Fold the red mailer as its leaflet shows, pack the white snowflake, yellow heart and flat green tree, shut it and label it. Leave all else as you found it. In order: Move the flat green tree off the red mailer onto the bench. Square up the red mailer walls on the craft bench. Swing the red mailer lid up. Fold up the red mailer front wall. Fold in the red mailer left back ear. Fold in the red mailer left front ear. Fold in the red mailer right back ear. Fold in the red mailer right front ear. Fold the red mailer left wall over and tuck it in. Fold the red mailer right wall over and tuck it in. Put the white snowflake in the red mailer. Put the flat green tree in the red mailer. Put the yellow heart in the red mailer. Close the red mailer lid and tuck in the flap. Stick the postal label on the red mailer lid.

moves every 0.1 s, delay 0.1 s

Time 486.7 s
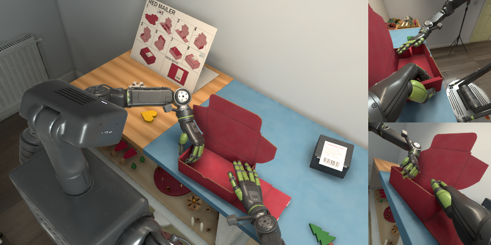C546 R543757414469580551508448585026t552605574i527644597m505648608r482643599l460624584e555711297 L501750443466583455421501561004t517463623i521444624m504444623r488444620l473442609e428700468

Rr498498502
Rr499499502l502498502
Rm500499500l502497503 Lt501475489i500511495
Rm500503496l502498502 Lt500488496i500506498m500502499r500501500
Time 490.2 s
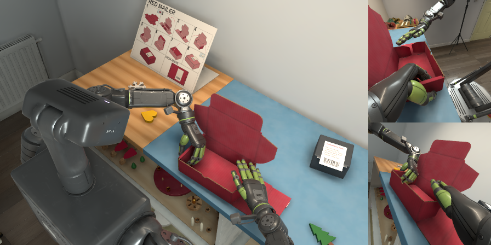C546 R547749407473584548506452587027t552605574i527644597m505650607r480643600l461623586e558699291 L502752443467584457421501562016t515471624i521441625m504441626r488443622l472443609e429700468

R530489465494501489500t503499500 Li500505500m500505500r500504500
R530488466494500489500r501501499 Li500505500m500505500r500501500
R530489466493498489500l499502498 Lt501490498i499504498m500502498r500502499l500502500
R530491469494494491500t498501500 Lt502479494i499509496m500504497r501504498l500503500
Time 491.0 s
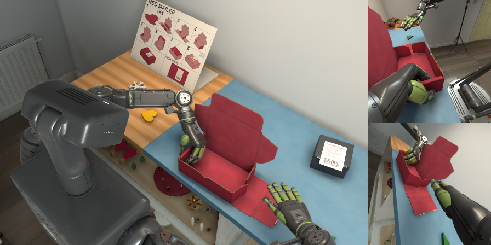C546 R574742379495595531482469593027t553605574i527644597m505650606r483645597l460624585e553684276 L502752444466584457422501563004t516467624i523448625m505447625r488448622l472448609e430700467

R517499490496483498500 L508505503498504504500i499516493l501502499
R516500491496483498500 L505505502498502504500m500508496
R516500492496483498500e510507521
R515499492495483498500
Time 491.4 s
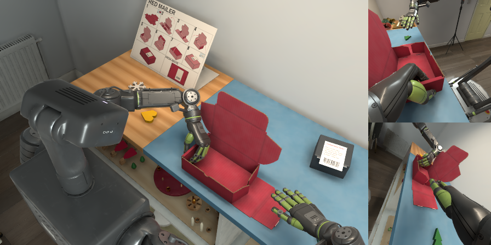C546 R581741374491597523457475587028t555604574i527644597m505650606r483645597l460624585e557688283 L506752445463583459426500567004t515467624i517449624m504448625r488448622l472448609e437700465

R514499493495484498500
R514499494495484498500
R513499495496485498500
hold
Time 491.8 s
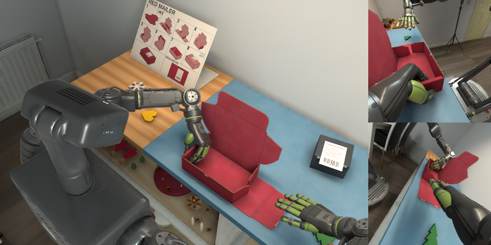C546 R588741370489598514436482574028t556604574i527644597m505650606r483645597l460624584e561691294 L506752445463583459426500567004t515467624i517449624m504448625r488448622l472449609e437700465

R501500499499498500500
Lt502470487m501507497l500501500
hold
R499499501t501500501i500499501m500505495
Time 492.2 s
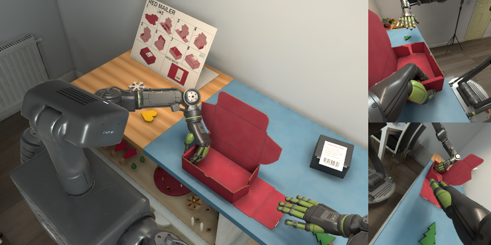C546 R590741369489599511430484570028t556604574i527644597m505650606r483645597l460624584e562691298 L506752445463583459426500567004t515467624i517449624m504448625r488448622l472449609e437700465

Rt513489507i499493508m500500499r500499501
Rt523463523i497486514m500490508r501492508l501499501
Rt510433540i495471523m499471518r502487512l505493508
Rt474412544i496470520m499466518r504475519l508488512
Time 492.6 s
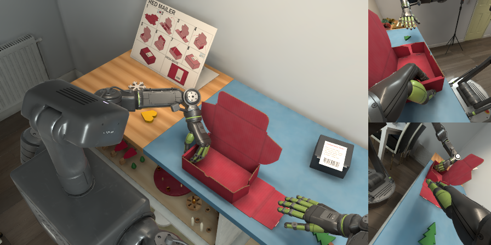C546 R590741369489599511430484570035t568593582i525638604m505649606r483643600l460623585e562691298 L506752445463583459426500567004t515467624i517449624m505448625r488448622l471449609e437700465

Rt441418529m500472512r504470517l509488511
Rt446445510i499488505m500483505l507489509
Rt472474499m500489502r501487505
Rt490489497 Lt501470487i502516492l501502499
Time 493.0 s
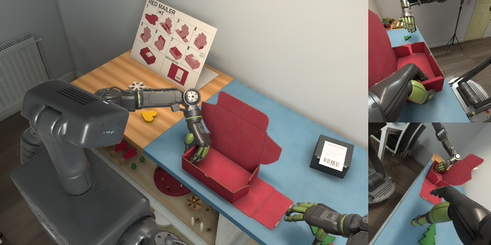C546 R590741369489599511430484570096t527498626i521608623m504613625r487611620l470608600e562691298 L506752445463583459426500567004t515467624i517449624m505448625r488448622l471449609e437700465

Rt495496499r500498500l501498501
Ri500499501l501499501 L498505499i501515493
Ri500500501l501499501 L496505500495500500500t500470487i498510496m500506497l500501500
L494504501490500495500i497508497
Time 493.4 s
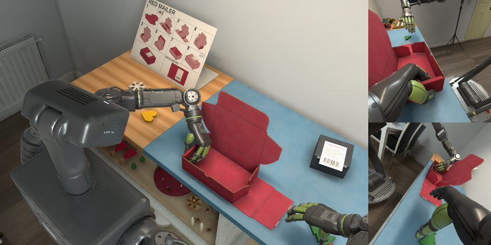C546 R590741369489599511430484570096t516488623i521606624m504607626r487607622l472603602e562691298 L506752445463584459426500567003t516468624i524449625m505449625r488448621l472449609e437700465

L493504503487500492500e495511497
Rl500501500 L491505504487500491500i497513494m500507496l501502500
Ri500502499 L491505505487500491500
Rl500501499 L491505505486499491500t499472488i498515493
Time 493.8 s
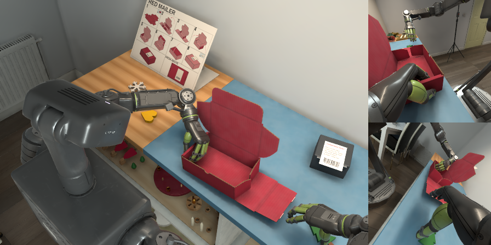C546 R590741369489599512430484570096t515488623i521604625m504607626r487607621l472603603e562691297 L505751446475582449428520567004t516466624i522447626m504448625r488449621l472449609e434703465

R492503508 L492506504486499491500
R480511521 L492506504487500491500i499516493l501503499
R472516529500499500500 L494506502489500494500
R471516530
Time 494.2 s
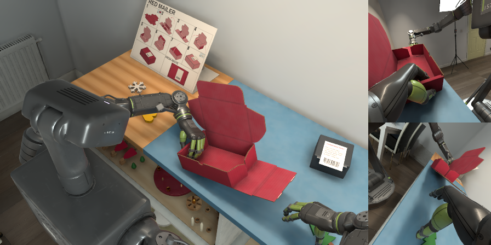C546 R586744373489599511430484570096t515488623i521602626m504607626r487607621l473601604e562693298 L504751447489576436434543562003t515466624i520448625m504448625r488448622l471450610e432709463

R471516529 Li502518491l503502499
R472516529500499500500e501508514
R479512522 L498505498501500506500
R490504510 L500504496505500511500i500515493m501507497
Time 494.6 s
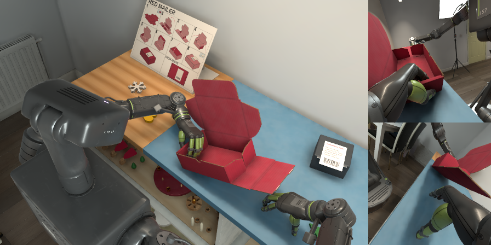C546 R574751386489599511429484569096t515488623i521602626m504607626r487607621l473601604e562697303 L503751448492574433436548560003t515467624i519448625m504448625r488448621l472450610e432710462

L501504495508500515500
L501504495509500515500
L501505495509500515500i502518491r500503499
L501505495509500515500e511488501
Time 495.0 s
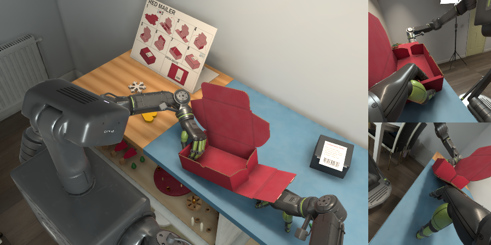C546 R571753389489599511429484569096t515488623i521602626m504607626r487607621l473601604e562698304 L505751447481580443430530565003t515466624i517448625m504448625r488448622l471450609e432706464

L501506495509499515500t500471487i502517492l502503499e512487501
R499497501m500501499 L500506495509499515500i500513494
Rm499504498 L499508494506499512500
Rm499505498 L498510496
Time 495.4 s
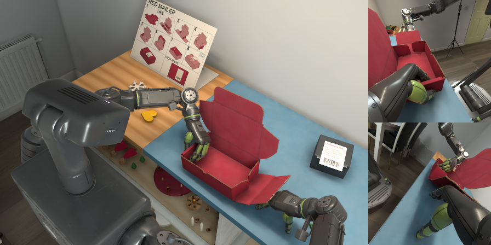C546 R572753389489599511429484569096t515488623i521602626m505603627r487607621l473601604e562698304 L506752446466583457427505568004t514468624i520450624m504449625r487448622l472449610e437700465

L496511496i498505498m500504498r500502499
Rm499504498 Lt504468487i497511495m500506497r501504498l500503499
hold
Rm500503499 L496511497
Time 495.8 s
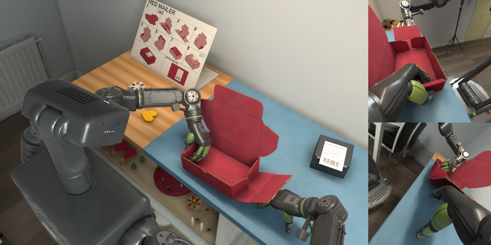C546 R572753389489599511429484569096t515488623i521602626m504606625r487607621l473601604e562698304 L506752446464583458426501567004t514469624i522451624m504449624r487448621l472449610e438699465

hold
hold
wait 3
Rm501501500
hold
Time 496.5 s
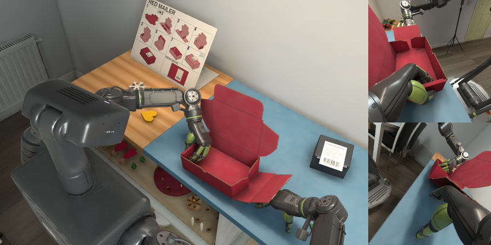C546 R572753389489599511429484569096t515488623i521602626m504607625r487607621l473601604e562698304 L506752446464583458426501567004t515470624i524452624m504450624r488449621l473450609e438699465

hold
hold
Rm500501500
hold
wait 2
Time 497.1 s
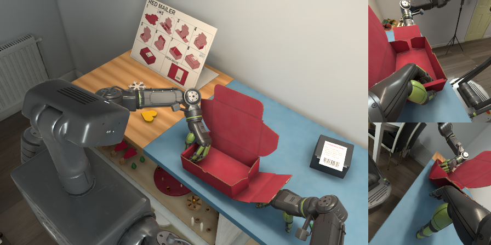C546 R572753389488599511429484569096t515488623i521602626m504607625r487607621l473601604e562698304 L506752446464583458426501567004t515470624i524452624m504450624r488449621l473450609e438699465

Rm500500499
hold
hold
Rm500501500
Rm500502500
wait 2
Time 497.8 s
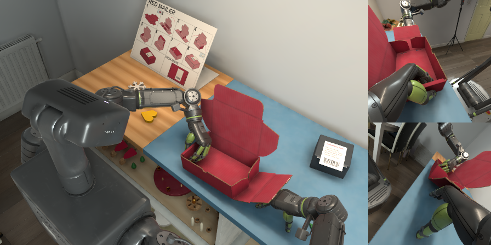C546 R571753389488599511429484569096t515488623i521602625m504606625r487607621l473602604e562698304 L506752446464583458426501567004t515470624i524452624m504450624r488449621l473450609e438699465

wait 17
Rm501501500
hold
hold
hold
Rm500501499
hold
hold
hold
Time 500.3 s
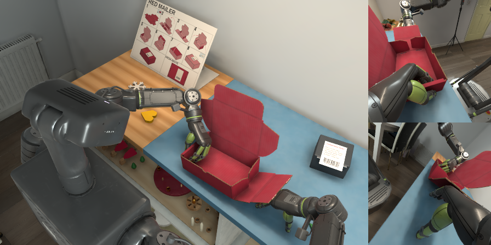C546 R571753389488599511429484569096t515488623i521602625m504606625r487607621l473602603e562698304 L506752446464583458426501567004t515470624i524452624m504450624r488449621l473450609e438699465

hold
hold
Rm500502500
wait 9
Rm500500499
hold
hold
L497510496500500505500
Rm500501500 L498511495502500507500
L499511494503499507500
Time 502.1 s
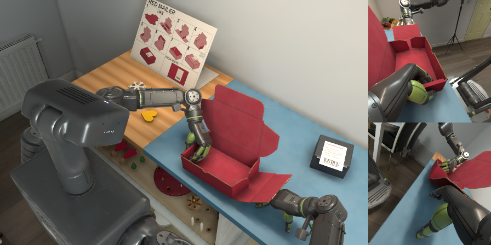C546 R571753389489599511429484569096t515488623i521602625m504605625r487607621l472602603e562698304 L507752446462583460426499568004t515470624i524452624m504450624r488449621l473450609e438699464

Rm500502500 L499511493503499507500
L499510494m501505497r500502499l500501500
Rm500503500 L498510495
Rm500503499
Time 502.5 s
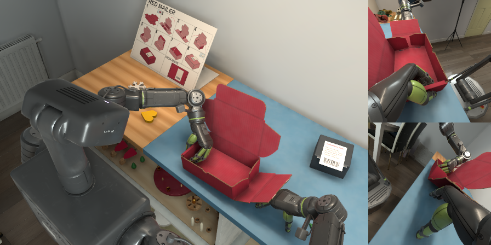C546 R571753389489599511429484569096t515488623i521602625m504605626r487607621l472602603e562698304 L507752445458583463426492567004t515471625i523454623m504451623r488450620l473450609e441697464

hold
hold
hold
hold
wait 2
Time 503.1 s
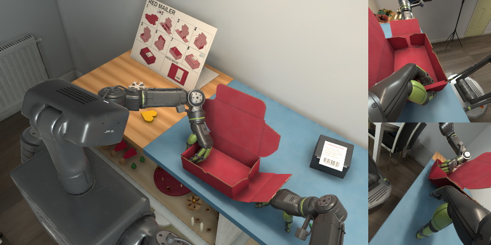C546 R571753389489599511429484569096t515488623i521602625m504607625r487607621l472603603e562698304 L507752445457583463426492567004t515471625i523454623m505451623r488449620l473450610e441697464

hold
hold
hold
hold
hold
hold
hold
Rm501501500
hold
hold
hold
hold
hold
hold
hold
hold
hold
Rm500501499
hold
hold
hold
hold
hold
hold
Rm500501500
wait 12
Rm501501500
hold
hold
hold
Rm500501500
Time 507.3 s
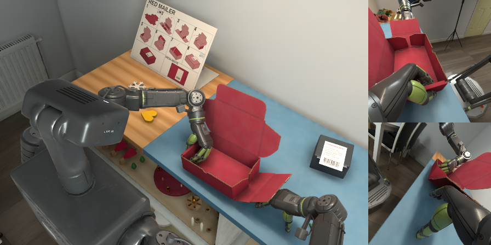C546 R571753389489599511429484569096t515488623i521602625m504607626r487607621l472603603e562698304 L507752445457583463426492567004t515471625i523454623m505451623r488450620l473450610e441697464

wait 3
Rm500501499
hold
hold
L499504498504501497500t502474492i497507496m500503498r500501500
L500499500510501492500t501491498i499502499m500501500
L500497501512501490500t500501500i500499500m500499500r500499500l500499500
L499497501511501490500t500504500i501498500m500498500r500497500l501497500
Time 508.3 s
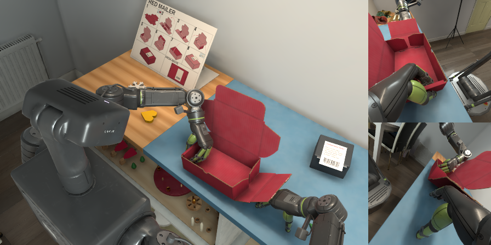C546 R572753389489599511429484569096t515488623i521602625m504606625r487607621l472603603e562698304 L507752445462587470427492568005t515471625i522452623m504450624r488449621l473450610e438696466

L498497501511502491500t500505499i502495500m500495499r500496500l501495500
Rm500499500 L498497501512502491500t500513499i502479501m500480501r500480501l499475500e486490507
L498497501512501490500t500518499i500470501m500476501r500476501l499476500
L497498500510501491500t500510500i499478501r500479500
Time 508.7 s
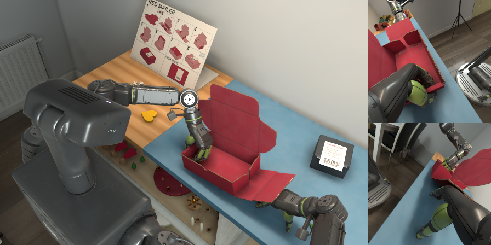C546 R572753389488599511429484569096t515488623i521602625m504607625r487607621l472603603e562698304 L508752446474596487428490568018t515478624i524446624m504443624r487442621l473442610e431693469

L498498499506501495500t500502501i498487501m500489501l500490499
L500499499i497496501r500496500l500494499
L501500499t500497500m500497500
L501500498
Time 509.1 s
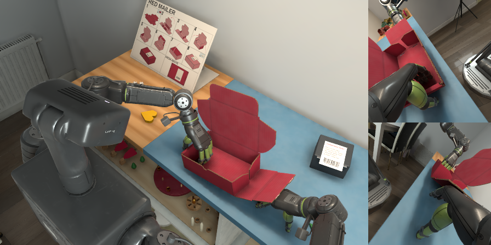C546 R571753389489599511429484569096t515488623i521602625m504607625r487607621l472603603e562698304 L508751447483598497428489568050t515487625i523422625m504423625r487422621l473421609e427692471

L501499497
L501500497
L501502498
L501504498
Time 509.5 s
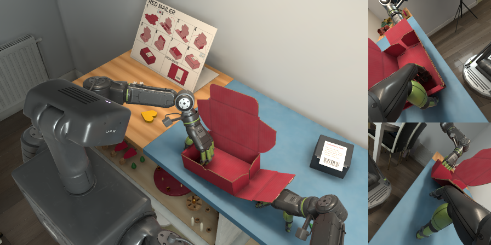C546 R572753389488599511429484569096t515488623i521602625m504607625r487607621l472603603e562698304 L509751446482598497428489568049t515486624i521421626m504421625r487421622l473419609e428692470

L501504498t500499500
L501505498m499499501r500499500
hold
Rm500501500 Lt500499500r500497500
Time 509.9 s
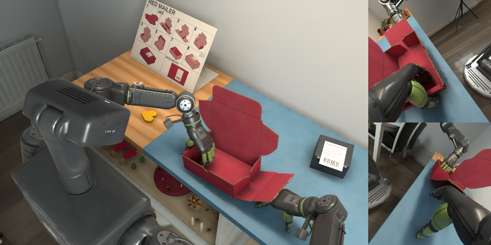C546 R571753389489599511429484569096t515488623i521602625m504606625r487607621l472603603e562698304 L510753445483598496428490568048t515486624i521422626m505424624r488423621l473419609e429693470

Li500498500m499496502
Lm499495502r500496500
hold
Lm499494502
Lm500493502
Rm500502500
Lm500492502r500498501
Lm499491502r499498501
Li500499499
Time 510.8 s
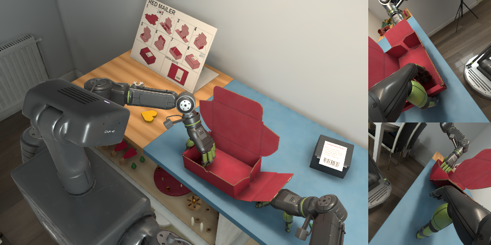C546 R571753389489599511429484569096t515488623i521602625m504606626r487607621l472603603e562698304 L511753445483599496428490568048t515485624i521421626m504424625r488421621l473419609e429693470

Lm499490502
Li500501500
Lm500490502
hold
Rm500501499
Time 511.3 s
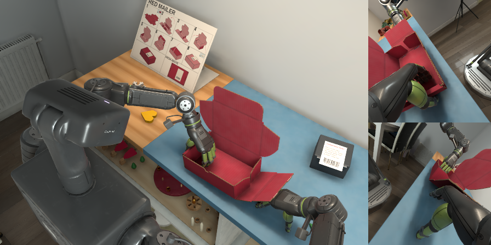C546 R571753389489599511429484569096t515488623i521602625m504606626r487607621l472603603e562698304 L511753445484599496427490568049t515485624i521421625m504422625r487420622l473419609e429693470

Lm499491502
Lt500499501r500499500
Lt500500501m499493502r501501500
Lt500501500
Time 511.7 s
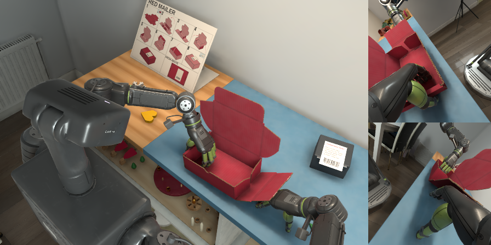C546 R572753389489599511429484569096t515488623i521602625m504606625r487607621l472603603e562698304 L511753445484599496427491568049t515485624i521422625m504419625r487419622l473419609e429693470

Lt500500499m500495502
Lm500496502
hold
Lm500496502
Lm500497502
hold
Rm500502500
Lm499498501
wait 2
Rm500501499 Lm500498501
Lm500499501
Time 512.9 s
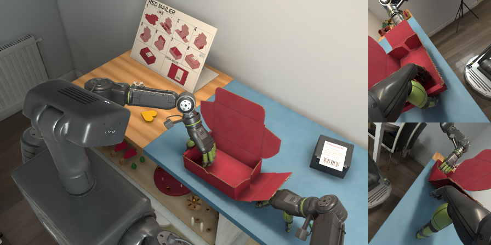C546 R572753389489599511429484569096t515488623i521602625m504607625r487607621l472603603e562698304 L511753445484599496427491568049t515485624i521422625m504420626r488420622l473419609e429693470

hold
hold
Lm500499501
Lm500500501
hold
hold
Rm500501500 Lm500500501
hold
Lm500501501
hold
hold
Lm500501500
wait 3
Lm500501501
hold
hold
Lm500500501
Rm501500500
hold
hold
Rm500501499
hold
Rm499501499
hold
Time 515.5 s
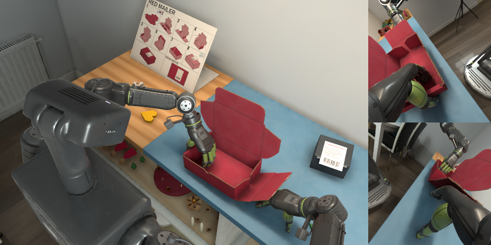C546 R572753389489599511429484569096t515488623i521602625m504606625r487607621l472603603e562698304 L511753445484599496428491568048t515485624i521422625m504422625r488420622l473419609e429693470

hold
Rm500502500
Lm500499501
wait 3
L497504501
L497505500
L497506500
L497506500
L498507500t500500501
Lm499497501
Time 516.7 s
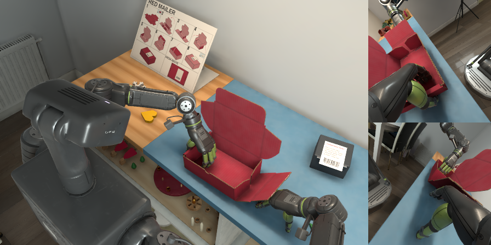C546 R572753389489599511429484569096t515488623i521602625m504606625r487607621l472603603e562698304 L511753445484599496427491568048t515485624i521422625m504422625r488420622l473419609e429693469

L497507500r499500500
hold
Lm499496502
hold
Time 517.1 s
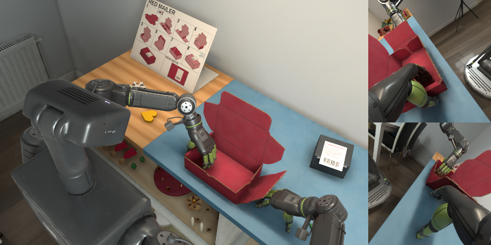C546 R572753389489599511429484569096t515488623i521602625m504606625r487607621l472603603e562698304 L511754444484599496428491568048t515485625i521422625m504423625r487421622l473419609e430694469

Lm500495502
hold
hold
Lm500494502
hold
hold
Lm499493502
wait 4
Lm500492503
hold
Rt500508501i500498500m500496500r500495500l500496502
R497498506t500517501i500490500m500488500r500487500l500490505
R494498512501501501500t500516501m500488500r500487500l500490505
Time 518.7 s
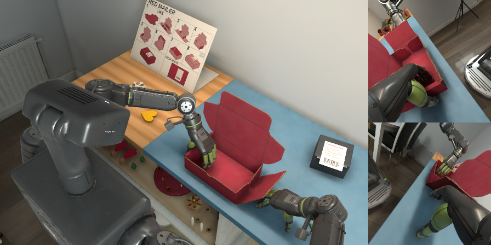C546 R571753389489599511429484569095t515492624i521600626m504604625r487604621l473600605e562698304 L511754445484599496427491568048t515485625i521422625m504422625r487421622l473419609e430694469

R490496514504501504500t500513500i500493499m500488500r500488500l500489503 Lm499491502
R486494514507500507500i500492499m500488500r500487500l500490502
R485493514509500509500t500507500i500490500m500489500r500494500
R486493513511500510500t500510500i500496500m500499500r500496500l500501500
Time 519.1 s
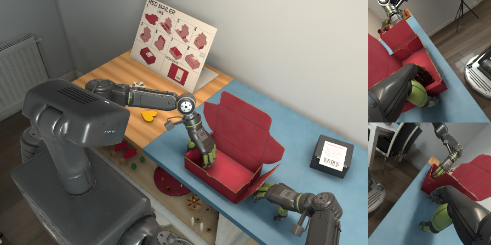C546 R567751396481596519431473568065t515508624i521588625m504586626r487587621l473586609e562700307 L511754445484599496427491568048t515485625i521422625m504422625r487421622l473419609e430694469

R486493511512500512500t501521498i500493500m500499499r500497500l500499500 Lm499491502
R487493511512500513500t502528495i500489499m500496499l500499500
R489492510512500513500t500495500i500498500m500497500 Lm499490502
R490490509513499513500
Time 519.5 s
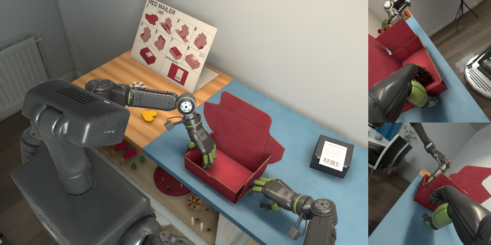C546 R561748401464586536439449561033t516531622i521577625m504580625r487583621l472584609e560706308 L511754445484599496427491568048t515485625i521422625m504422625r487421622l473419609e430694469

R491489508513499512500
R490490508513500512500m500503501
R489490509513500513500e488522509
R488490510512500513500m500503500e486525512
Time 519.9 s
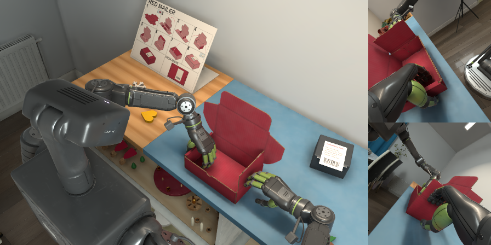C546 R556743405449569551450428548052t515513624i521579625m504580625r487583621l472584609e557713310 L511754445484599496427491568048t515485625i521422625m504422625r487421622l473419609e430694469

R485489513e489519510
R482488515i501507500m499505500e494511507 Lt500500499m499488502
R481491515495499495500i501511501m499507501e500501503 Lm499487503r501499500
R483496514490499490500i501515501m499509502
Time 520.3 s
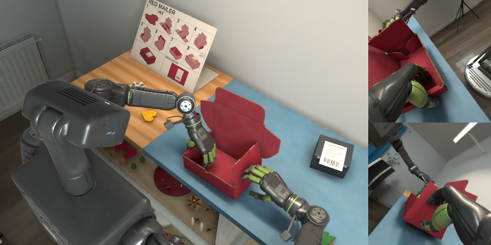C546 R552738409443560557458420542047t515512624i521571624m504576623r487583621l472584609e553720313 L511753445485599496427491568050t515488624i521422625m504424624r487422621l473419609e429694469

R484501513488500488500i500519502m499511503 Lt500496500i500499500m500486503
R486502511489500489500i500522502m499513503 Lm500485503r500498500
R489503508490500489500i500525502 Lt500493500m500485503
R495502503490500489500i500501500m500503500 Lt500495500m500494501r500502500l500502500
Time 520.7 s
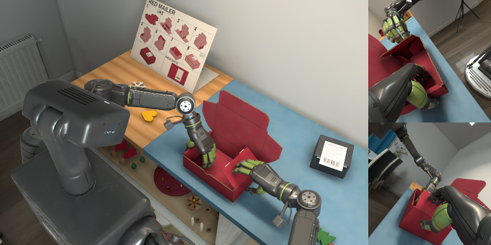C546 R548738413453576546446435553060t515512624i521588626m503585626r487582621l472584609e555716313 L511754445484599496427491568053t515488624i521421625m504418626r488420621l473419609e429694469

R498500500493500493500i500492500 Lt500493500i500503500m500501500r500505500l500505500
Rm501499500 Lt501489500i500505500m500504500
Ri500495500m501498501 Lt501485499i500507500m500505500
Rm501497501 Lt501486499
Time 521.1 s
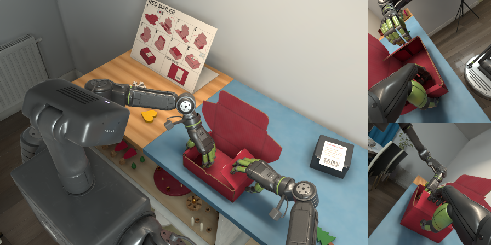C546 R548738413460583539441444558058t515512624i521583625m503587625r487582621l472584609e557713313 L511754445484599496427491568051t515488624i521425625m504418625r488425621l473423609e430694469

Rm501496500 Lt501488499i500501500
Rm501495500 Lt501492499i500498500m500502500
Lt501493500i500497500m500501500
Rm500495500 Lt500495500i500497500
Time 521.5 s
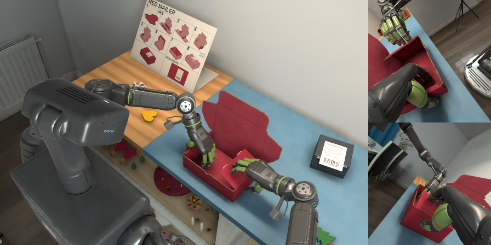C546 R548738413460583540441444558057t515512624i521582625m504585626r487582621l472584609e557713313 L511754445483599496427490568048t515487624i521427625m504421625r488425621l473424609e430694469

R497502501496500499500t500505500i500495500m500494499r500495500l500496500 Lt500496500i500497500m500499501
R493506505489499497500 Lt500497500
R492507506484499496500t500505500i500495500m500494499r500495500l500496500 Li500498500
R494507502482499497500t500504500i500496500m500495500r500496500l500496500 Lt500497500
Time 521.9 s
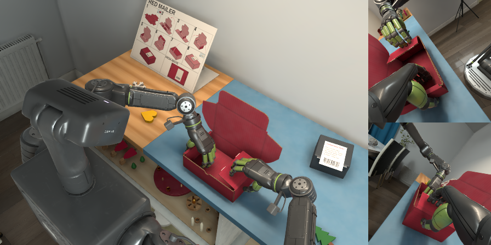C546 R546740414462587530439452563048t515516624i521578625m504580625r487578621l472581609e558712315 L511754445483599496427490568051t515488624i521423625m504421625r488425621l473424609e430694469

R497505500486499498500t500499500i500499500m500499500
R499502499t500506499i500496499m500499500r500496500l500495500 Lt500495500i500501500
Rr500499500 Lt501494500
Rt500507500i500496500m500498500l500501500 Lt501493500m500499501
